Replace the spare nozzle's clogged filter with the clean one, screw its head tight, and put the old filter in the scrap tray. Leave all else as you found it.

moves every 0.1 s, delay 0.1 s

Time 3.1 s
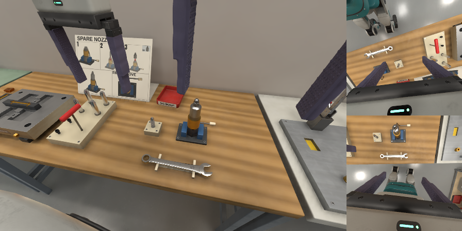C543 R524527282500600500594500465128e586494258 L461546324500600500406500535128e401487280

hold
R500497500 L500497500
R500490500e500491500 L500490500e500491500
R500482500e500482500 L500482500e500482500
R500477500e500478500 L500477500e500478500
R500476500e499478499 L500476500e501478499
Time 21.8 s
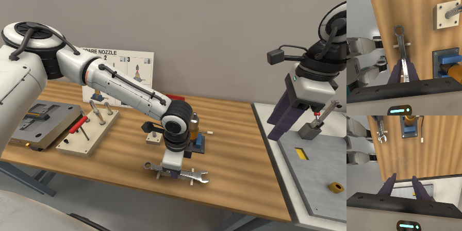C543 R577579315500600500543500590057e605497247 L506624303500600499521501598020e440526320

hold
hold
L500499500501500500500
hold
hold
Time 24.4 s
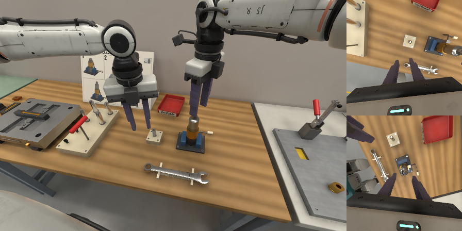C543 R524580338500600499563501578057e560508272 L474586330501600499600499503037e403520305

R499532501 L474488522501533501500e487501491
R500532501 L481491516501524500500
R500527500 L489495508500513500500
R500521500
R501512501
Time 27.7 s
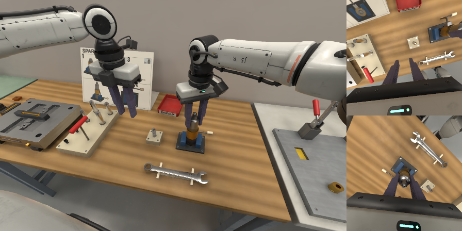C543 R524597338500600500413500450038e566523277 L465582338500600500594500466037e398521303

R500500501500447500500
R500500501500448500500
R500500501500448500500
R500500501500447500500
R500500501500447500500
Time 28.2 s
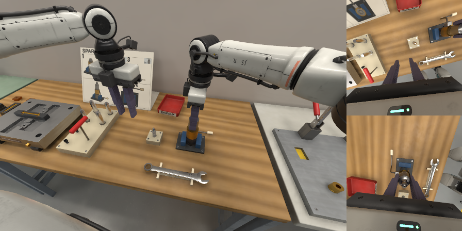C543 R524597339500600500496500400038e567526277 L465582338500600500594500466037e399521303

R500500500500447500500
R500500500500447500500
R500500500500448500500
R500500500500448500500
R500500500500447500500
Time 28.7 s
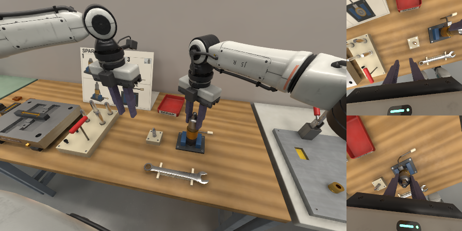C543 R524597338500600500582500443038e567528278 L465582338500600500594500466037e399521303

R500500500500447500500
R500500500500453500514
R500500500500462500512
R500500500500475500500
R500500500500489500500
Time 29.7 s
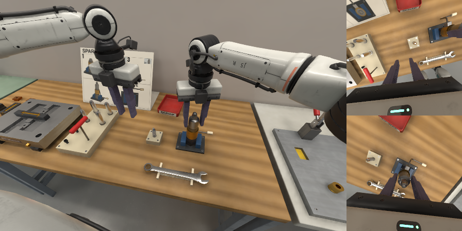C543 R524597339500600500600500493050e567528278 L465583338500600500594500466037e398521303

R499500500500553500500
R499500500500553500500
R500500500500553500500
R500500500501553500500
R500500500501553500500
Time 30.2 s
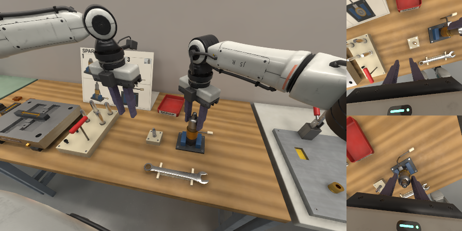C543 R524597339500600500547500412050e567526277 L465583338500600500594500466037e398521303

R500500500500553501500e499494499
R500500500500553501500
R500499500500553500500
R500500500500553500500
R500500500500553500500
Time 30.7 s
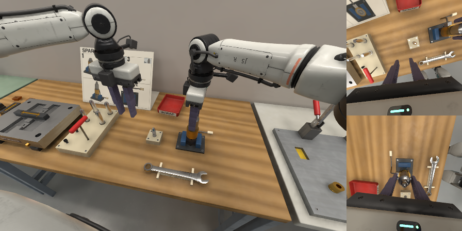C543 R524596339500600500450500414050e566523277 L465582338500600500594500466037e398521303

R500500500500553500500
R500500500500553500500
R500500500500552500500
R500500500500553500500
R500500500500553500500
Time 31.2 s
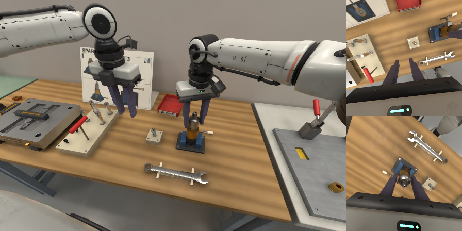C543 R524597339500600500400500497050e565521277 L465582338500600500594500466037e399521303

R500500500500553500500e497492498
R500500500500553500500
R500500500500553500500
R500500500500553500500
R500500500500553500500
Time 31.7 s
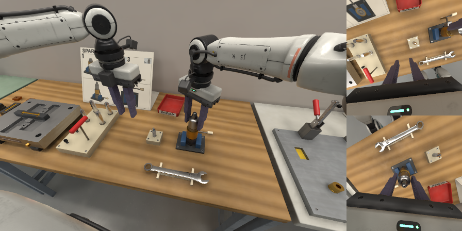C543 R524597339500600500445500583050e564518276 L465582338500600500594500466037e399521303

R500500500500553500500
R500500500500553500500
R500499500500553500500
R500500500500547500460
R500500500500537500460
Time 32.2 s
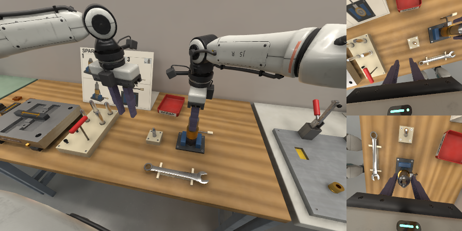C543 R524597339500600500541500591050e562515275 L465582338500600500594500466037e399521303

R500500500500524500460
R500500500500511500460
R500500500500503500490
R500500500500500500490
R500500500500499500490
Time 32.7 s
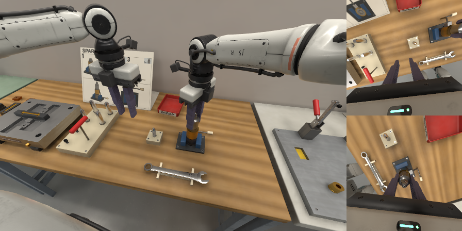C543 R524597338500600500566500575038e561515275 L465582338500600500594500466037e398521303

hold
hold
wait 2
R500500500500488500500
R500500500500474500500
R500500500500461500500
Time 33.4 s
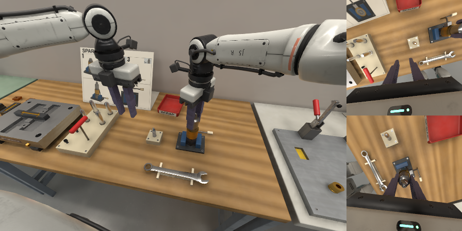C543 R524597338500600500555500583038e562515275 L465582338500600500594500466037e399521303

R500500500500451500500
R500500500500448500500e502503501
R500500500500447500500
R500500501500447500500
R500500501500447500500
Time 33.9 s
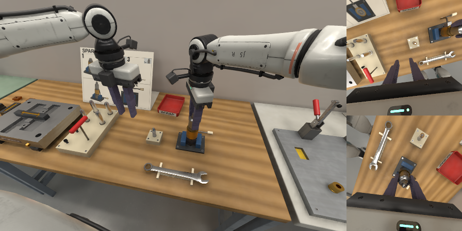C543 R524597338500600500466500594038e563518276 L465582338500600500594500466037e399521303

R500500501500447500500
R500500501500447500500
R500500501500447500500
R500500501500447500500
R500500501500447500500
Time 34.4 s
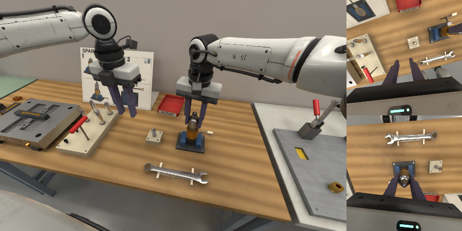C543 R524597338500600500402500521038e565521277 L465582338500600500594500466037e398521303

R500500501500447500500
R500500501501446500500
R500500501501446500500
R500500501500447500500
R500500501500447500500
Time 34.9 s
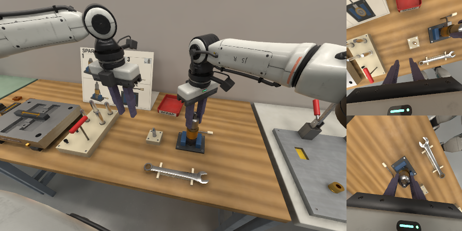C543 R524597338500600500424500435038e566523277 L465582338500600500594500466037e398521303

R500500501500447500500
R500500501500447500500e500501500
R500500501500447500500
R500500500500447500500
R500500500500447500500
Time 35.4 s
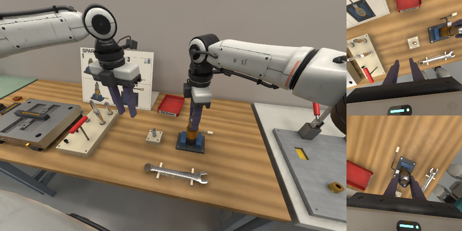C543 R524597339500600500525500403038e567526277 L465582338500600500594500466037e399521303

R500500500500447500500
R500500500500446500500
R500500500500446500500
R500500500500447500500
R500500500500449500514
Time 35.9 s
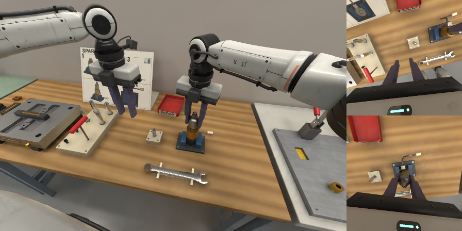C543 R524596338500600500596500471038e567528278 L465582338500600500594500466037e398521303

R500500500500457500511
R500500500500468500500
R500500500500483500500
R500500500500496500500
R499500500500512500500
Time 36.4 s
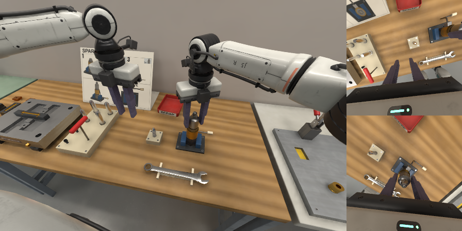C543 R524596338500600500596500530049e568529278 L465582338500600500594500466037e398521303

R499500500500526500500
R500500501500538500500
R500500500500548500500e499494499
R500500500500552500500
R500500500500553500500
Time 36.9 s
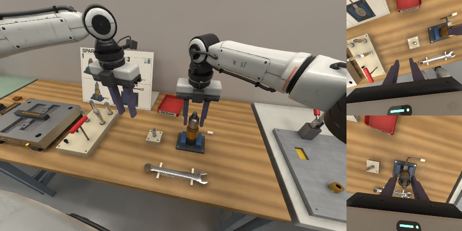C543 R523596339500600500594500465049e567527277 L465582338500600500594500466037e398521303

R500500500500553500500
R500500500500553500500
R500500500500553500500
R500500500500553500500
R500500500500553500500
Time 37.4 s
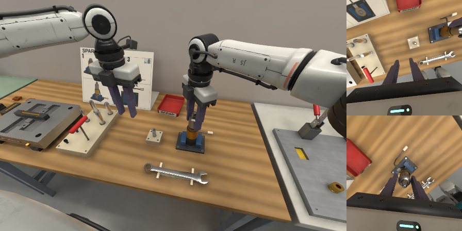C543 R524596339500600500520500402049e566525277 L465582338500600500594500466037e399521303

R500500500501553500500
R500500500501553500500
R500499500500553501500e499493499
R500500500500553501500
R500500500500553500500
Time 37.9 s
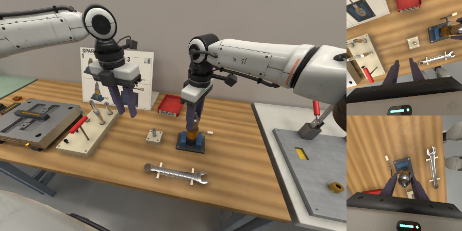C543 R524596339500600500427500432049e566523277 L465582338500600500594500466037e398521303

R499500500500553500500
R500500500500553500500
R500500500500553500500
R500500500500553500500
R500500500500553500500
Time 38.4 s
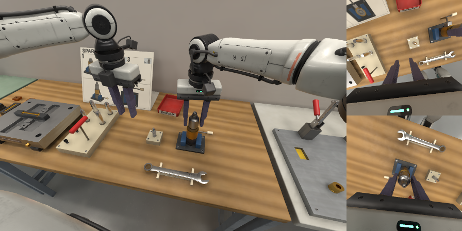C543 R523597339500600500403500526049e565521276 L465582338500600500594500466037e398521303

R500500500500553500500
R500500500500553500500
R500500500500553500500e495492498
R500500500500553500500
R500499500500552500500
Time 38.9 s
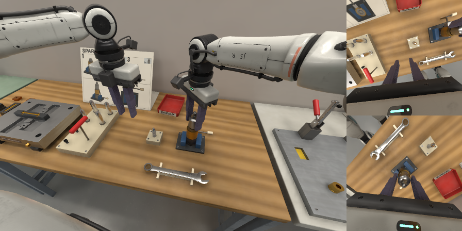C543 R523597339500600500471500596049e563517276 L465582338500600500594500466037e398521303

R500500500500553500500
R500500500500551500460
R500500499500543500460
R500500500500532500460
R500500500500517500460
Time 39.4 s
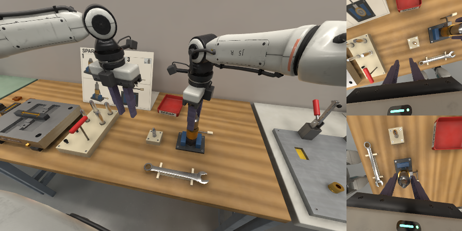C543 R523597339500600500557500582037e561515275 L465582338500600500594500466037e399521303

hold
hold
R500500500500500500500
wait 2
R500500500500487500500
R500500500500473500500
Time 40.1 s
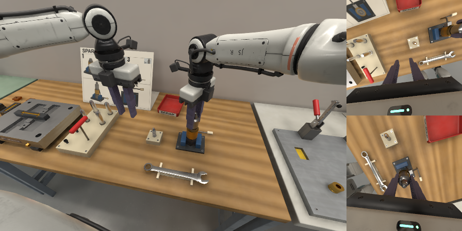C543 R523597339500600500563500578037e561515275 L465582338500600500594500466037e399521303

R500500500500461500500
R500500500500452500500
R500500500500448500500
R500500500500447500500
R500500501500447500500
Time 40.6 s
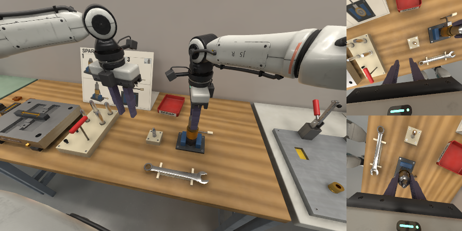C543 R523596338500600500484500599037e563518276 L465582338500600500594500466037e398521303

R500500501500447500500
R500500501500447500500
R500500501500447500500
R500500501500447500500
R500500501500447500500e500502500
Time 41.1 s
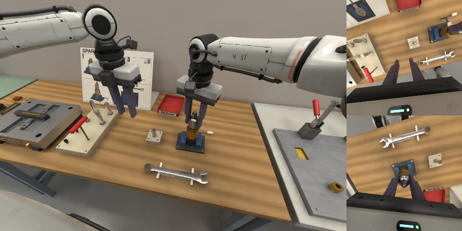C543 R523596338500600500412500548037e565521276 L465582338500600500594500466037e398521303

R500500501500447500500
R500500501500447500500
R500500501500447500500
R499500501500447500500
R499500501500447500500
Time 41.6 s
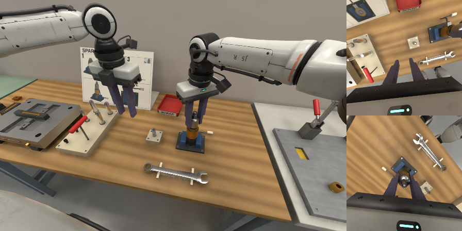C543 R524596338500600500418500442037e566523277 L465582338500600500594500466037e398521303

R499500501500447500500
R499500501500447500500
R499500501500447500500
R499500501500447500500
R499500501500447500500
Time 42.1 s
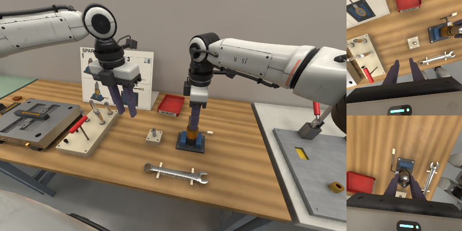C543 R524596339500600500506500400037e567525277 L465582338500600500594500466037e398521303

R499500501500447500500
R499500500500447500500
R499500500500447500500
R499500500500447500500
R499500500500447500500e499499500
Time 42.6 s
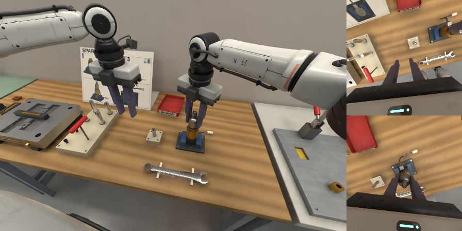C543 R524596339500600500588500452037e567527278 L465582338500600500594500466037e398521303

R499500500500448500514
R499500500500457500512
R500500500500468500500
R500500500500482500500
R500500500500496500500
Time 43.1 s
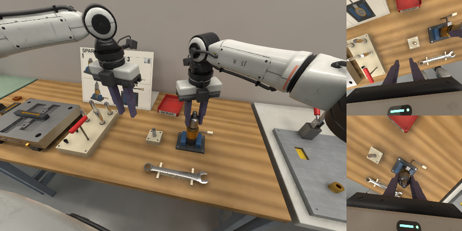C543 R523596339500600500596500529051e567528278 L465582338500600500594500466037e398521303

R500500500500511500500
R500500500500524500500
R500500500500535500500
R500500500500544500500
R500500500500548500500
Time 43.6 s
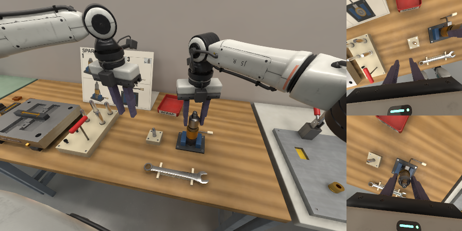C543 R523596339500600500600500498049e567527278 L465582338500600500594500466037e399521303

R500500500500548500500
R500500500500548500500
R500500500500548500500
R500500500500548500500
R500500500500548500500
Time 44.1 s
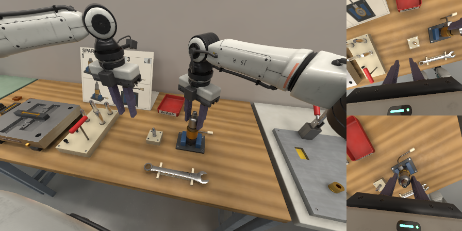C543 R523596339500600500551500414049e567526277 L465582338500600500594500466037e399521303

R500500500500548500500
R500500500500547500460e500494498
R500500500501539500460
R500500500501528500460
R500500500500515501460
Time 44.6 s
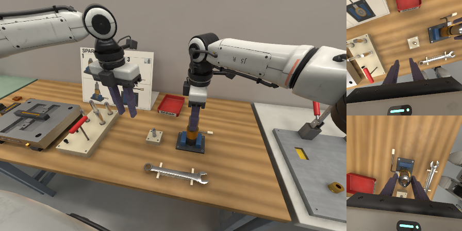C543 R523596339500600500477500403042e566524277 L465582338500600500594500466037e399521303

R500500500500505500500
R500500500500501500500
hold
hold
hold
R500500500500489500500
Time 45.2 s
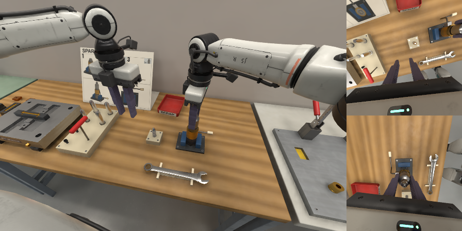C543 R523596338500600500463500407037e566524277 L465582338500600500594500466037e399521303

R500500500500476500500
R500500500500464500500
R500500500500456500500
R500500500500453500500
R500500501500453500500
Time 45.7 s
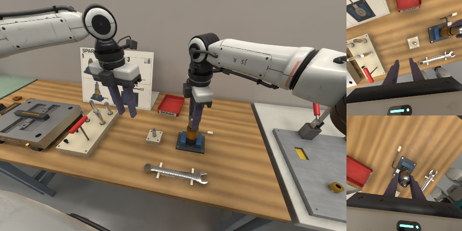C543 R523596338500600500531500405037e567526277 L465582338500600500594500466037e398521303

R500499501500452500500
R500498501500452500500
R500498501500453500500
R500497501500453500500
R500496501500452500500
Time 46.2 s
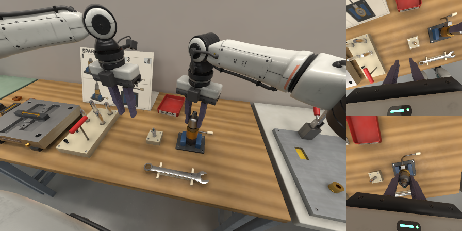C543 R523596338500600500594500466037e567527277 L465582338500600500594500466037e398521303

R500496501500453500500
R500497501500461500500
R500498500500472500500
R500498500501485500500
R500498501501495500500
